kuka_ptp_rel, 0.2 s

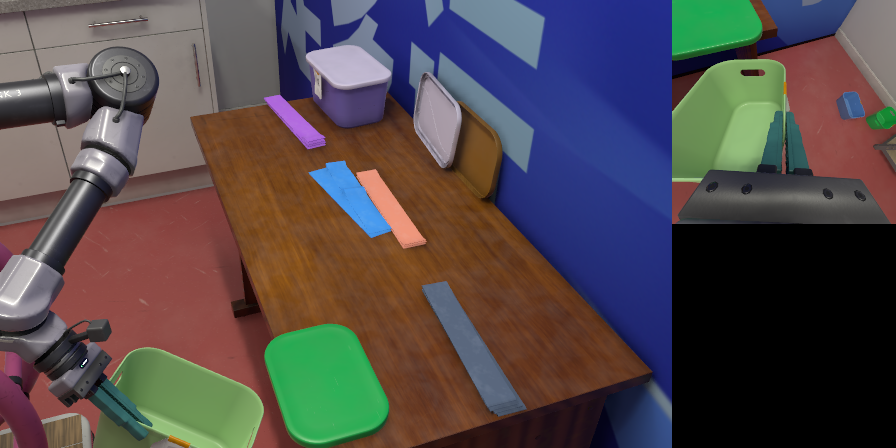R joints -18 92 -52 141 12 -90 -89, 573 -383 808, 52 -41 -75, -51 -85 10, 4. Camera 641 -1065 1626, 26 76 -59, 94 -33 -1

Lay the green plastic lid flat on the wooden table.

PTP_REL {A1 -0.03, A2 -0.31, A3 -0.70, A4 0.56, A5 -1.14, A6 -0.18, A7 -0.12}
GRIP(0.0)
